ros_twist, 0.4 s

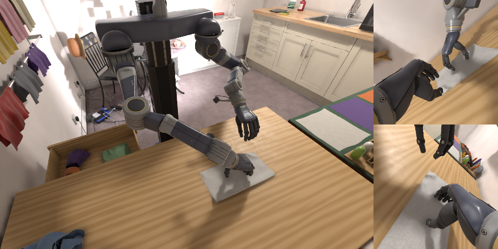R 575 102 805, 0 1 -100, 0 100 1, 65, tips 15 7 125, 21 87 126, 4 86 125, -13 87 122, -27 88 109. L 470 208 872, 42 -7 -90, -89 13 -43, 29, tips 15 -25 124, 21 -69 125, 4 -69 125, -13 -69 122, -28 -71 110. Base. Camera 879 -232 1449, -69 27 -67, 39 92 -3

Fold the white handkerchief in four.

right_twist: {linear: {x: 0.000, y: 0.000, z: -0.026}, angular: {x: 0.00, y: 0.00, z: 0.00}}
right_gripper: {position: 0.062}
right_thumb: {thumb_x: 0.000, thumb_y: 0.007, thumb_z: 0.000}
right_index: {index_x: 0.000, index_y: 0.000, index_z: 0.000}
right_middle: {middle_x: 0.000, middle_y: -0.003, middle_z: 0.000}
right_ring: {ring_x: 0.000, ring_y: -0.006, ring_z: 0.000}
right_little: {little_x: 0.000, little_y: -0.003, little_z: 0.000}
left_twist: {linear: {x: 0.000, y: 0.000, z: 0.000}, angular: {x: 0.00, y: 0.00, z: 0.00}}
left_gripper: {position: 0.029}
left_thumb: {thumb_x: 0.000, thumb_y: 0.000, thumb_z: 0.000}
left_index: {index_x: 0.000, index_y: 0.000, index_z: 0.000}
left_middle: {middle_x: 0.000, middle_y: 0.000, middle_z: 0.000}
left_ring: {ring_x: 0.000, ring_y: 0.000, ring_z: 0.000}
left_little: {little_x: 0.000, little_y: 0.000, little_z: 0.000}
cmd_vel: {linear: {x: 0.000, y: 0.000}, angular: {z: 0.000}}
